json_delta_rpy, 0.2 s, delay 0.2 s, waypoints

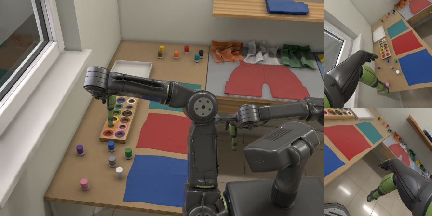R 423 39 177, 0 0 -100, 100 0 0, 96, tips 15 -12 123, 21 106 124, 4 106 125, -13 107 122, -28 104 102. L 347 476 393, 0 0 -100, -100 0 0, 96, tips 15 12 123, 21 -106 124, 4 -106 125, -13 -107 122, -28 -104 102. Base. Camera -593 367 1141, 78 -5 -62, -7 -100 -1

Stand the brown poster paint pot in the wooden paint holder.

{"right": {"position": {"x": 1.2, "y": 0.3, "z": -0.6}, "rotation": {"roll": 0.0, "pitch": 0.1, "yaw": 0.0}}, "left": {"position": {"x": 1.7, "y": -0.5, "z": -1.2}, "rotation": {"roll": 0.1, "pitch": 0.1, "yaw": 0.0}}, "base": {"forward": 76.6, "left": -56.6, "turn_left": 11.1}}
